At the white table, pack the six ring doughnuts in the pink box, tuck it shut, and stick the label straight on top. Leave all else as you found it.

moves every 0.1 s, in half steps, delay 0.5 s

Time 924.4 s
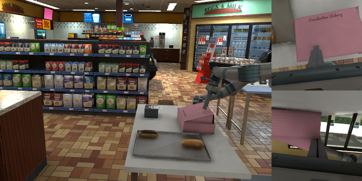C513 R640631677492498400600496492003e727609757 L626617632476597502508500600000e653540548

hold
L502498496
L501498494
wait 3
R505498496504500495500 L506514495
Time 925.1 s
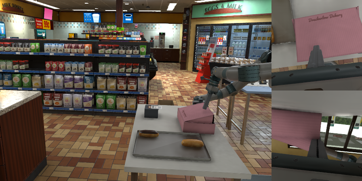C513 R640632677492498400600496492003e727609757 L626617632476597502508500600000e653540548

R508498497503500488500 L511528495
R508496497503500488500 L512528496
R508496497502500493510
R509496499503500498507
R510494497
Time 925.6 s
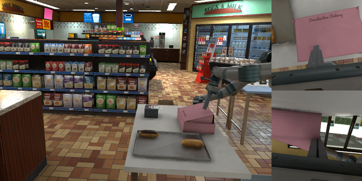C513 R640632677492498400600496492003e727609757 L625617632476597502508500600000e653540547

hold
hold
hold
R504498502
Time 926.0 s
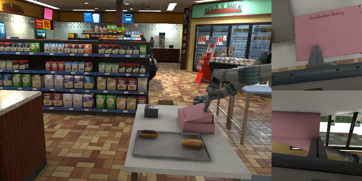C513 R641632677492499400599489492013e728609758 L626621632476597502508500600000e654542547

R506498525
R506498552
R507498571
R503496572499500498503 L502502499
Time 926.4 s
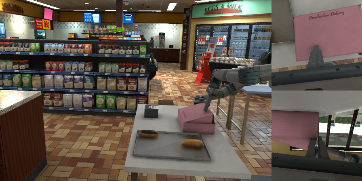C513 R642631677491500400599489492009e729608759 L627621632476597502508500600000e654542547

R486492552495504489500 L506518498
R462486530489510478507 L510536497
R433482514483520463500 L513554498
R408478510478526449505 L513560498e504534502
R389476511472532438500 L510554497
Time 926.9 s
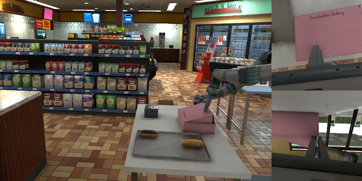C513 R643631685491500400599489491009e730606762 L627621632476597502508500600000e654542547

R379478514470534432504 L508546497
R377482515469536431500 L506536498
R376486516469536431504e465494483 L505530496
R376492516469538431500e464492484 L503520498
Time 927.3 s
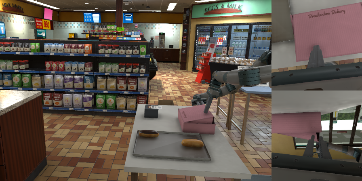C513 R636630690485495401596475486023e727606761 L628627632476597502508500600000e654547547

R376498516471538430500
R376502516471538430500
R377506518471536430503
R377512518469538431500
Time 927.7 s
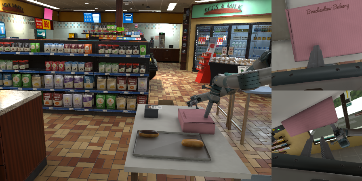C513 R617626693464489407576439478030e722606757 L629634632476597502508500600000e655550548

R378516520469538431500
R384520518470536432500
R391520517474534437500
R413518514479528448500
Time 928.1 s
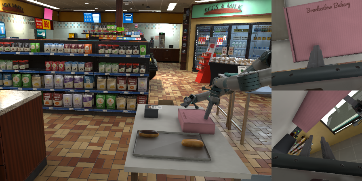C513 R596626696442492419542412479033e715604755 L629635632475597502508500600000e655551548

R435514510486522461500
R463508507492514476500
hold
R496500501499502496500
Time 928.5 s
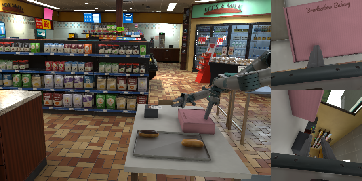C513 R576629700427504432502400492033e706598752 L629635632476597502508500600000e655551548

hold
hold
hold
hold
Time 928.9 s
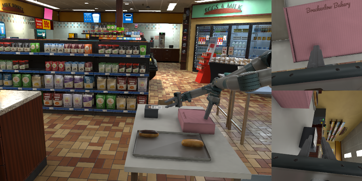C513 R566632702421515440480402502033e699593751 L629635632476597502508500600000e655551548

R499498496 L503500498
R485502483 L503474498
R468506469500500500496 L499448496
R456508460 L481428494
R455506459 L457430489
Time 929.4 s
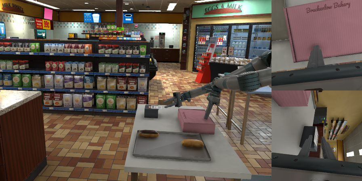C513 R565632702421515441479402502033e699593751 L629635632476597502508500600000e655551548

R467502472 L423446482500498500500e494458499
R483500483 L394460476
L388470475
R502498499500502500496 L403476479500498500500
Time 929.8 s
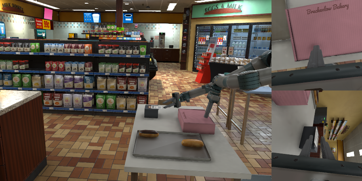C513 R561633698421515440479402502029e694593745 L628630631476597502508500600000e654547547

L439486488
R504498499500500500496 L470492492
R504496499 L490496497501500502500
R504496499500500500496
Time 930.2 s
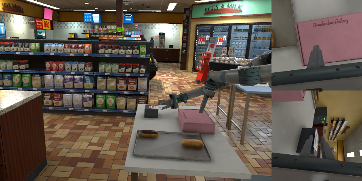C513 R556634695421515440479402502029e690592739 L613622628476597501508500600000e654542547

L502498499
R503496498500500500496
hold
R503496498500500500496
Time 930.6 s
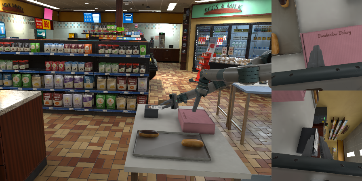C513 R556634695421515441479402502021e690592739 L605621627476597502507500600000e653541548

hold
R504498499500500500497
hold
R503496500500500500497
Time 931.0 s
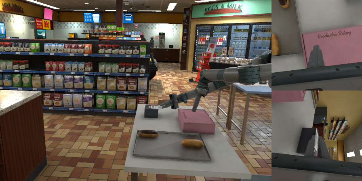C513 R556634695421515441479402502013e690592739 L605621627476597502507500600000e653541548

hold
hold
hold
hold
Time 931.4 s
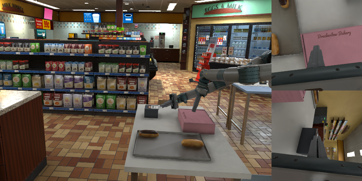C513 R557634695421516441479402502002e690593739 L605621627476597502507500600000e653541548

L503498500
R504496499
hold
hold
hold
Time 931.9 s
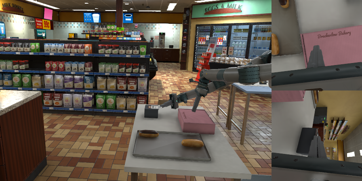C513 R557634695421516441479402502000e690592739 L605621627476597502507500600000e653541548

R515490497
R525478497
R532454496
R535428494
R546418489
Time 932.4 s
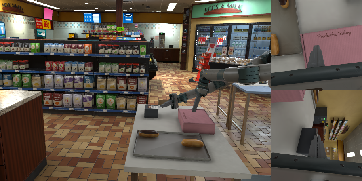C513 R557634695421516441479402502000e690592739 L605621627476597502507500600000e653541548

R557422476
R574444456
R593466437
R613484420
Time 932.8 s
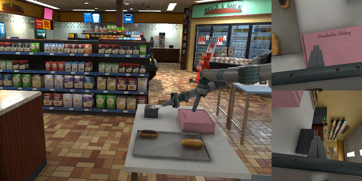C513 R560628695421516441479402502000e695592747 L605621627476597502507500600000e653541548

R624488412501496502500
R631492405
R632490403
R632494403
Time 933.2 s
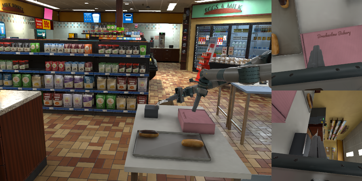C513 R571618689421516441479402502000e702587760 L605621627476597502507500600000e653541548

R632492403498496501500
R632492403
R629492406
R618494414
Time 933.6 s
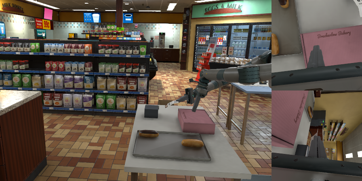C513 R591617674421516440479402501000e710590766 L605621627476597502507500600000e653541548

R601502429
R575520447500498500500
R554540466
R533556481
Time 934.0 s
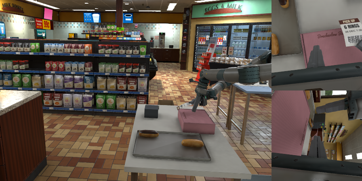C513 R612616658422516439479402501000e717595766 L605621627476597502507500600000e653541548

R521562492
R515560497
R510550497
R507534500
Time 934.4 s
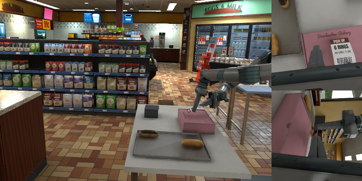C513 R626619648422516439479402501000e721601763 L605621627476597502507500600000e653541548

hold
hold
hold
hold
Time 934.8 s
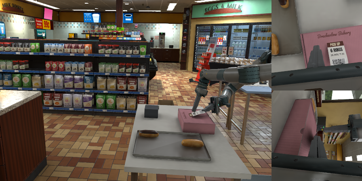C513 R629629647423515439479402501000e728608759 L605621627476597502507500600000e653541548

hold
hold
L503506525499500498500
L506516552499500496500
R502498499 L509528587500500493500
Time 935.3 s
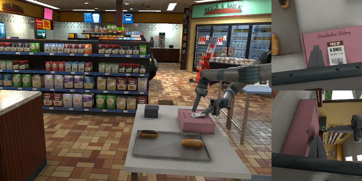C513 R629631648422516439479402501000e729610758 L605621627476597502507500600000e653541548

L511534603500500490500e483522606
L510536599
L508536576501500494500
L506540545500500497500
L504544519
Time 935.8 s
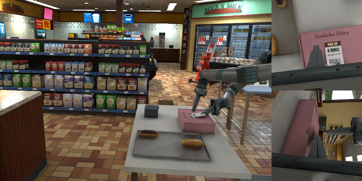C513 R629631647422516439479402501000e729610758 L606623633478598501507500600000e652543555

L502542506
L500536500
L502522499
R502498499500500500510
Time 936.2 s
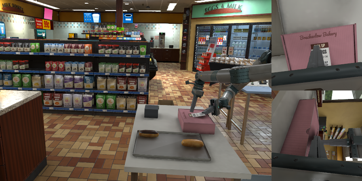C513 R629631648422515439479402501000e729610758 L607629647482598501507500600000e651547569

R502496499500500500509 L500510497500500500500
R502492499
hold
R506494501
